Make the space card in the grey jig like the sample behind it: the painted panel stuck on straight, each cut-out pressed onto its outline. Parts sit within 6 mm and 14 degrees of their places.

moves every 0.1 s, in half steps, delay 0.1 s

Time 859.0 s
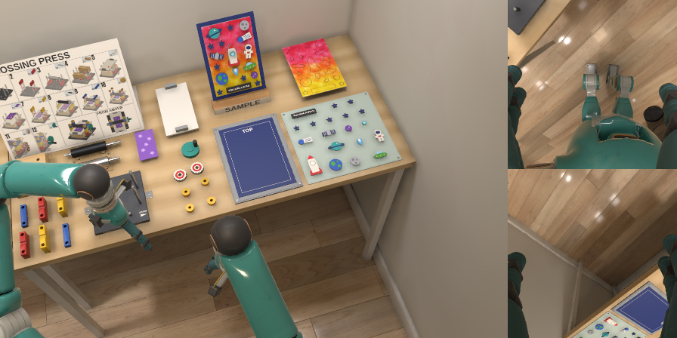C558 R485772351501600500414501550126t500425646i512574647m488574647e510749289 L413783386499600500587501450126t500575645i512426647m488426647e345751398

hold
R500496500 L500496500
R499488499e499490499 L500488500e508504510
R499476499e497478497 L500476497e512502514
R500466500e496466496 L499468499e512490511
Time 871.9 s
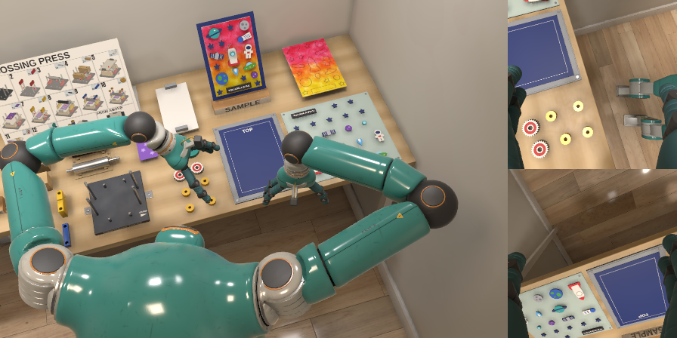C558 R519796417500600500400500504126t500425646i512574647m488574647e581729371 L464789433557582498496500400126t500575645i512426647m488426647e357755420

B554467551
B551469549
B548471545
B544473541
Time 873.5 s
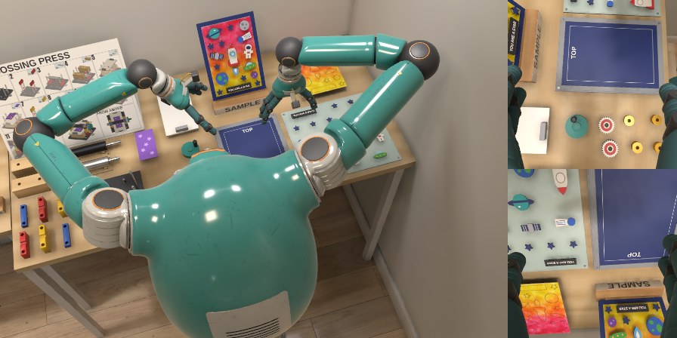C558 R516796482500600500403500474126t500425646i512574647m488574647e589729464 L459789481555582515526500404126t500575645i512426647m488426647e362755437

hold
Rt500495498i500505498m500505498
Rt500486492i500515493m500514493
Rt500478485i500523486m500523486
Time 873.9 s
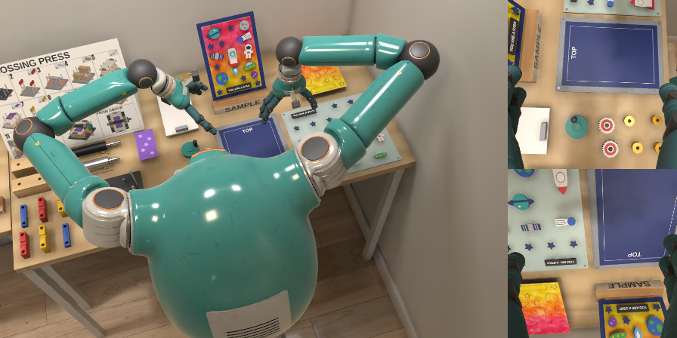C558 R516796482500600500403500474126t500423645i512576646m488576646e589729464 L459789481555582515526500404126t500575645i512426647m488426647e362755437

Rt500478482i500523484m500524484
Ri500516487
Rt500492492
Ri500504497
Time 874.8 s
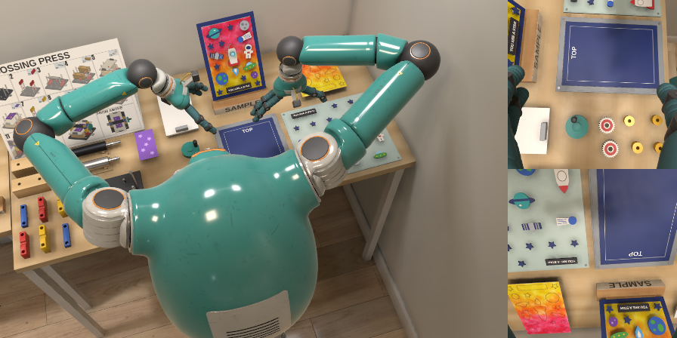C558 R517797484500600500403500474126t500400628i512598631m488599631e590729463 L459789481555582515526500404123t500571646i512431647m488431647e362755438

R557524568503500500500t500508505i500494504m500494504 Lt500493500i500511500m500511500
R562526575504498501500t500499500i500501499m500499500 Lt500494500i500511500m500511500
R560526579504498501500t500503502i500499500m500501499 Lt500494500i500511500m500511500
R555528582506500500500t500497498i500502498m500502498 Lt500494500i500511500m500511500
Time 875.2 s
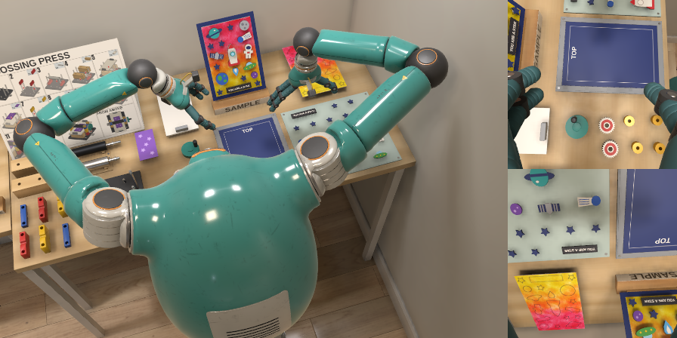C558 R528801497499600502404499473126t500406632i512594634m488595634e594731459 L459789481555582515526500404096t500559646i512445647m488445647e362755437

R548530584 Lt500493500i500511500m500511500
R541532586503500500500 Lt500492500i500511500m500511500
R533534589504498501500 Lt500491500i500512500m500512500
R523536591506498500500e471522538 Lt500491500i500512500m500512500
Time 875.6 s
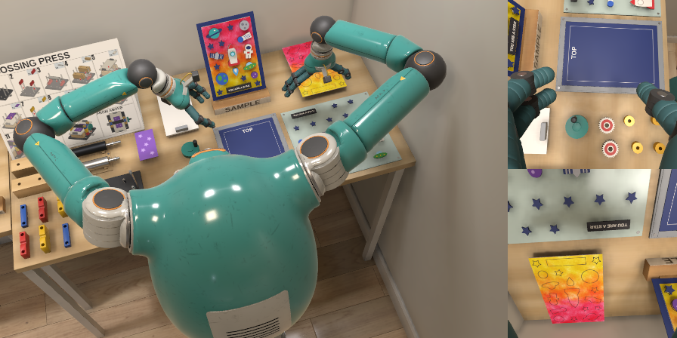C558 R539808516498600504404499473126t500404630i512596633m488597632e593735461 L459789481555582515527500404076t500551646i512458647m488458647e362755437

R516536593506500500500e462524544 Lt500491500i500512500m500512500
R506536595506500500500e454530548 Lt500492500i500512500m500512500
R500538592 Lt500489500i500507500m500507500
R496540594504500501500 Lt500488500i500506500m500506500
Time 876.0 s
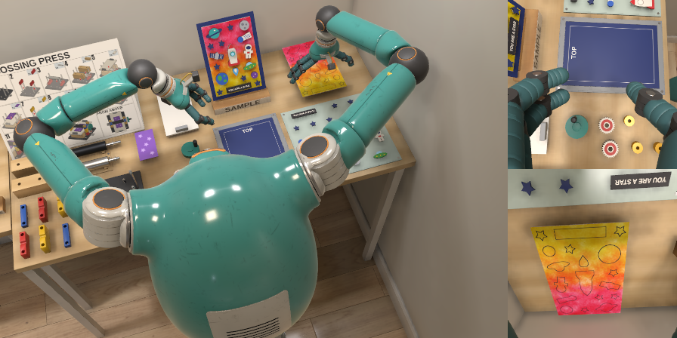C558 R543816536498600507404500472126t500403630i512596633m488597632e585740470 L459789481555582515527500404052t500541646i512472647m488472647e362755438

R494540589504500501500 Lt500488500i500504500m500504500
R494530573 Lt500494499i500502499m500502499
R494520548504500498500 Lt500492498i500508498m500508498
R497510524 Lt500495500i500501500m500501500
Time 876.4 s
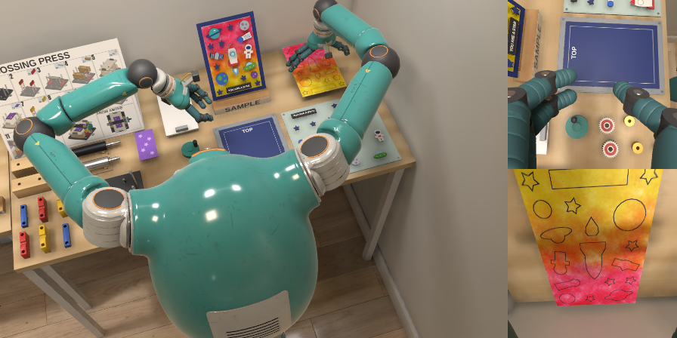C558 R542824554497600508404499472126t500403630i512596633m488597632e571750481 L459789481555582515526500404034t500528646i512477647m488477647e362755437

R499502507503500500500 Lt500494498i500503499m500503499
Lt500488497i500508498m500508498
Lt500499500i500498500m500498500
R499504501 Li500497501m500497501
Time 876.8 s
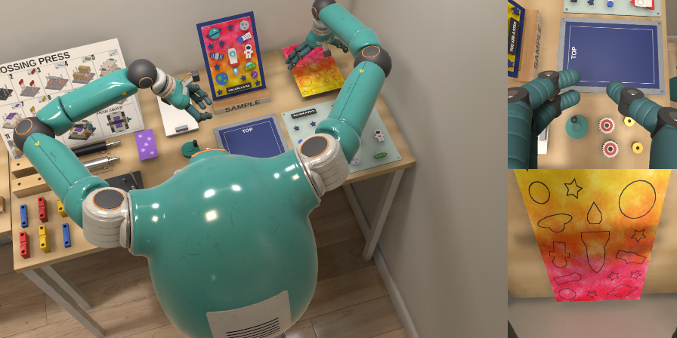C558 R542825557497599510404500472126t500403630i512596633m488597632e569751482 L459789481555582515526500404021t500520644i512482645m488482645e362755437

R496518507 Lt500505502
R492536512
R492550512
R495554509
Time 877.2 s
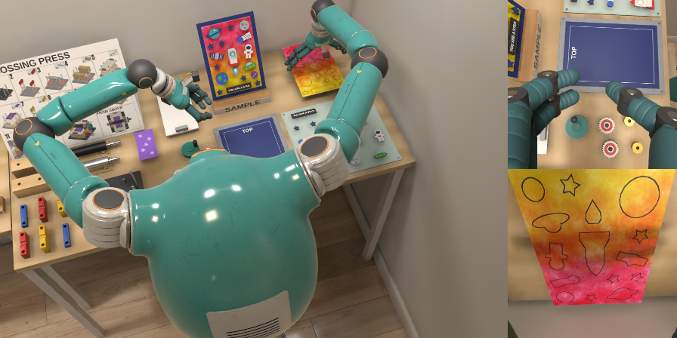C558 R541829558497599510404500472126t500403630i512596633m488597632e566754483 L459789481555582515526500404025t500522645i512480646m488480646e362755437

R499548504
R500536500
R500524500
R500514500
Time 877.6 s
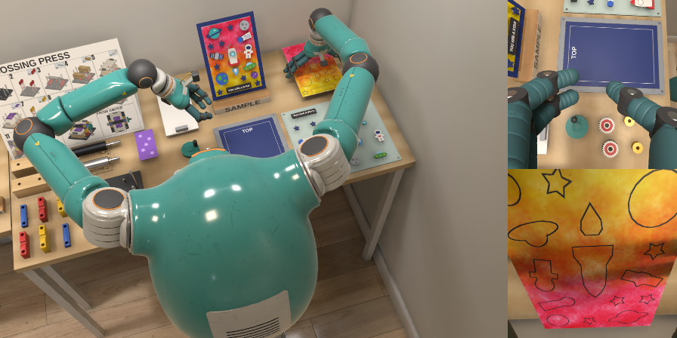C558 R540839559497599510404500472126t500403630i512596633m488597632e562760484 L459789481555582515526500404026t500522645i512479646m488479646e362755437

hold
hold
hold
R500500500t500507506i500491506m500491506
Rt500511509i500488508m500487508
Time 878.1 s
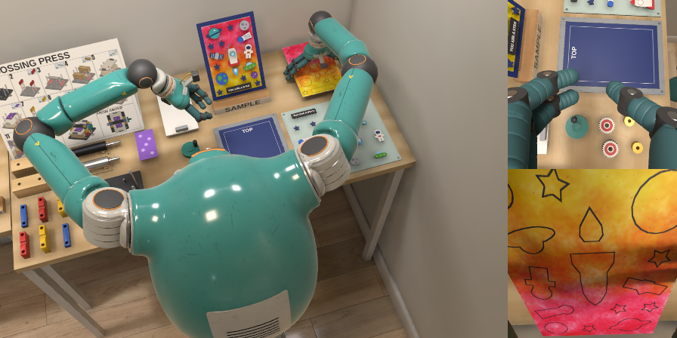C558 R540841559497599510404500472126t500403630i512596633m488596632e562761484 L459789481555582515526500404026t500522645i512479646m488479646e362755437

Rt500511509i500488508m500488508
Rt500512508i500489507m500489507
Rt500506504i500499500m500496503
Ri500496502m500497501
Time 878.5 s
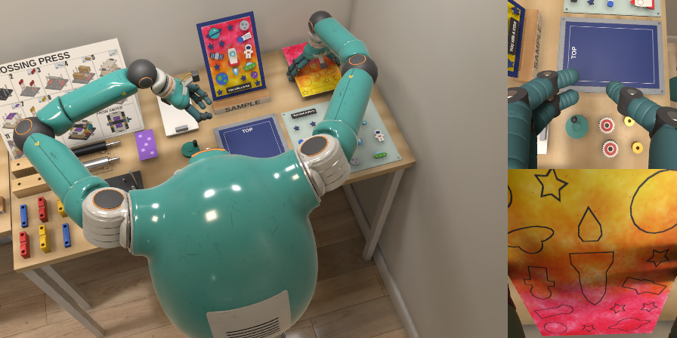C558 R540841559497599510404500472126t500414639i512586640m488585640e562761484 L459789481555582515526500404026t500522645i512479646m488479646e362755437

Rt500515506i500487505m500489504
Rt500526509i500478508m500480507
R500500500t500529509i500475509m500477508e500492503
R500496500m500478508
R500490500t500527509
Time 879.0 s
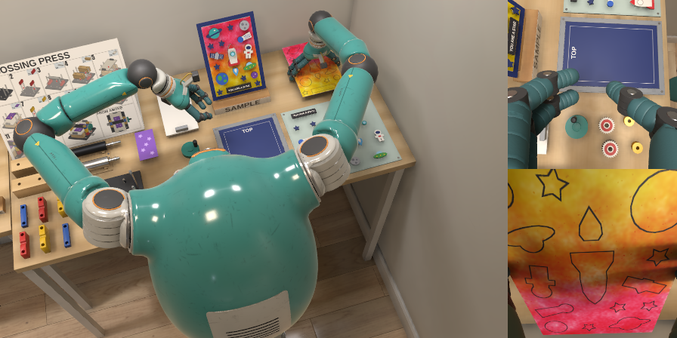C558 R540840559497599510404500472126t500417640i512584640m488583640e562760484 L459789481555582515526500404026t500522645i512479646m488479646e362755437

R500480500
R500470500
R500470500
R500478500
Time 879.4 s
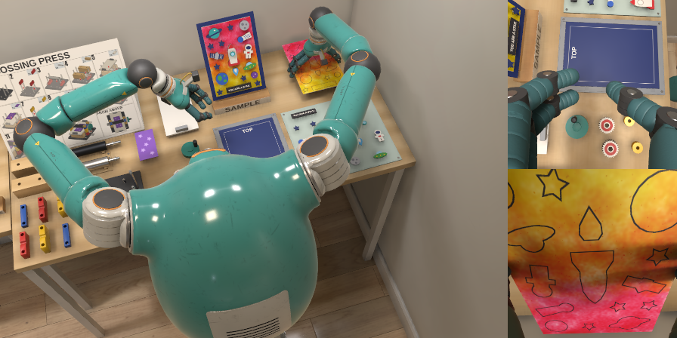C558 R540836559497599510404500472126t500417640i512583640m488583640e563758484 L459789481555582515526500404026t500522645i512479646m488479646e362755438

R500490500
hold
hold
B497503500
B490509500
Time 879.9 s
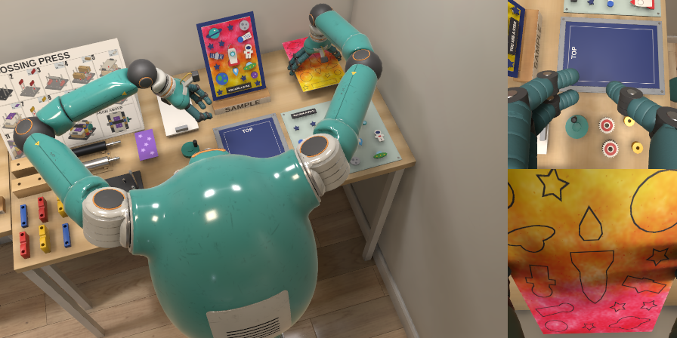C558 R540834559497599510404500472126t500417640i512583640m488583640e564756484 L459789481555582515526500404026t500522645i512479646m488479646e362755438

B480517500
B473524500
B470527500
B473524500
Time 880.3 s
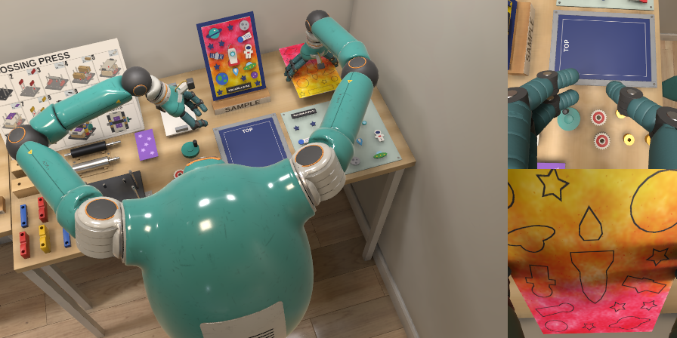C558 R536834551497599510404500472126t500417640i512583640m488583640e560756475 L455789473555582515526500404026t500522645i512479646m488479646e358755429

B480517500
hold
hold
hold
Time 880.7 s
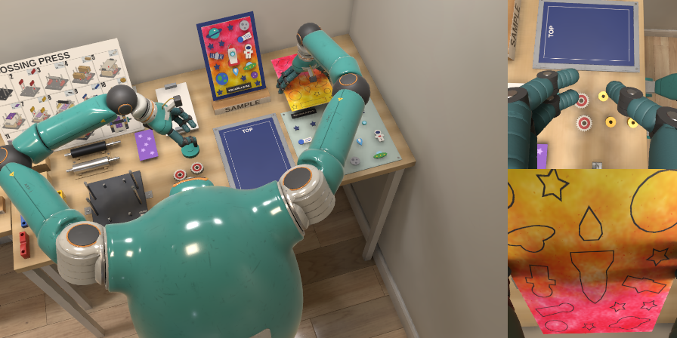C558 R530833539498599511404501472126t500417640i512583640m488583640e554756465 L449789461555582515527500404026t500522645i512479646m488479646e352755418

R500502503
hold
Rt500526509i500476509m500478508
hold
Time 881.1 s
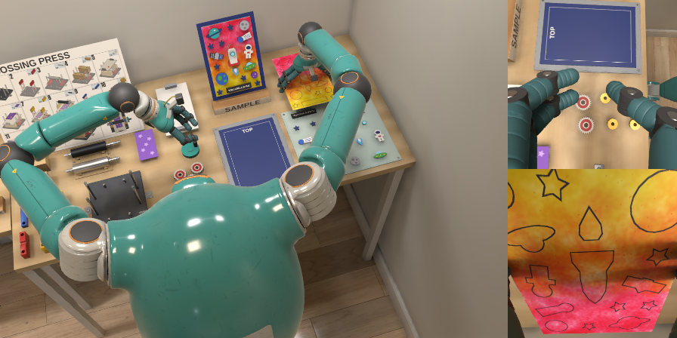C558 R531834541497599510404500472126t500417640i512583640m488583640e555756466 L450789462555582515526500404026t500522645i512479646m488479646e353755419

hold
hold
hold
R503496476
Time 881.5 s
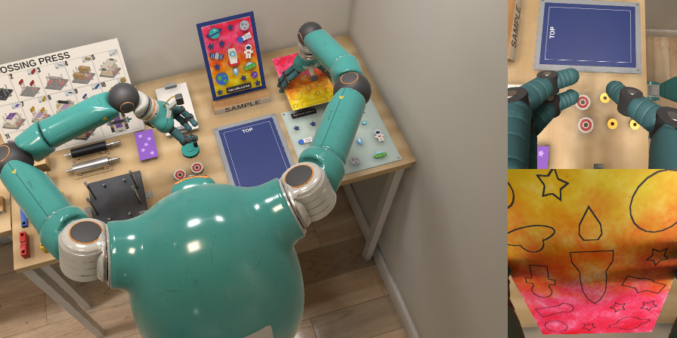C558 R531834541497599510404500472126t500417640i512583640m488583641e555756466 L450789462555582515526500404026t500522645i512479646m488479646e353755419

R509496449499500499500
R516492423497500500500
R517490404497500500500
R515490397496500499500
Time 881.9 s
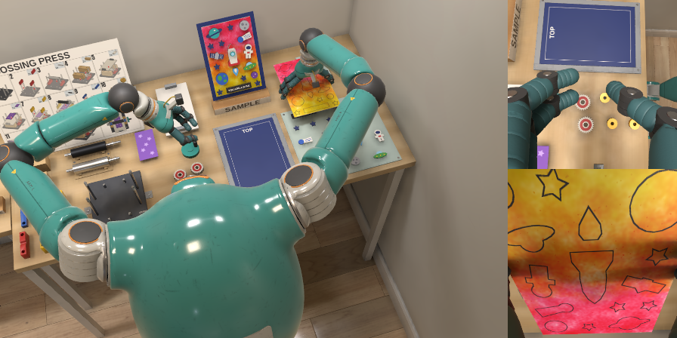C558 R533833531498600509404501472126t500417640i512583640m488583641e565753460 L450789462555582515526500404026t500522645i512479646m488479646e353755419

R512492395e563462449
R501492395494500500500e550462454
R487494396494500500500
R464500403494500500500
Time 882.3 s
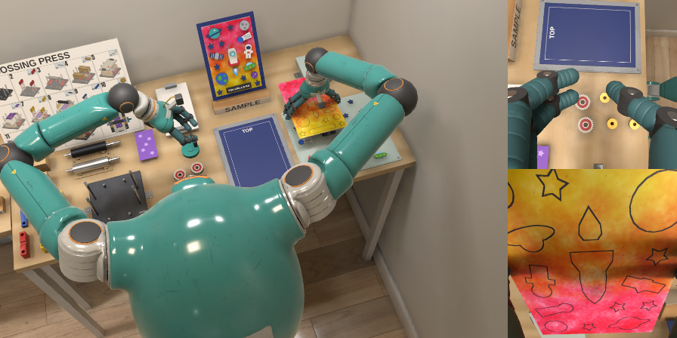C558 R535831509499600508404501472126t500417640i512583640m488583641e579744449 L450789462555582515526500404026t500522645i512479646m488479646e353755419

R446502411494500500500
R431504424
R419506435496500499500
R408508446496500499500
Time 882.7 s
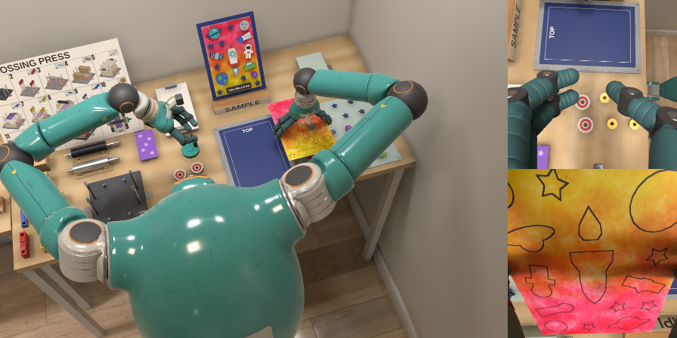C558 R525831489499600505404500473126t500417640i512583640m488583641e582743446 L450789462555582515526500404026t500522645i512479646m488479646e353755419

R406510455494500500500t500525509i500476509m500478508e450522546 L501506501
R402512457494500500500e440522551 L507532504
R407510459496500499500 L513562506500498500500
R425508467 L516580506
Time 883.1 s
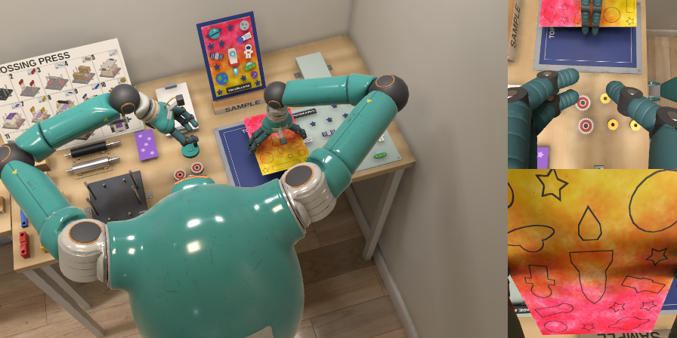C558 R505833479500600502404500473126t500416640i512583641m488582641e572747456 L451791463555582515526500404026t500522645i512479646m488479646e353757419

R448504480499498501500 L516572506
R474502490 L510544501
R493500496499500501500 L504514498
L500500500
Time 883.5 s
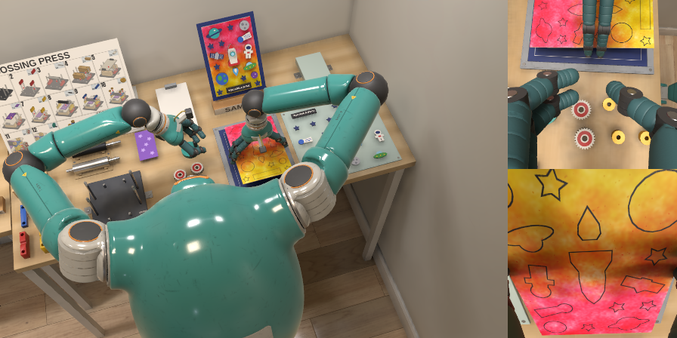C558 R493834473500600500404500472126t500416640i512582641m488582641e564751461 L454806464555582515527500404026t500522645i512479646m488479646e356765420

hold
hold
L500500500
R499506501499500499500
R494514503494500497500
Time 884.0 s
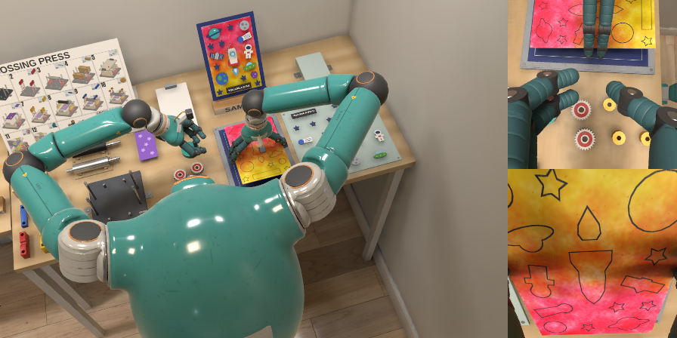C558 R493834473500600500404500472126t500416640i512582641m488582641e564751461 L454806464555582516527500404026t500522645i512479646m488479646e356765420

R494518503491500498500
R496518504
R497516503497500500500
R499510501499500499500
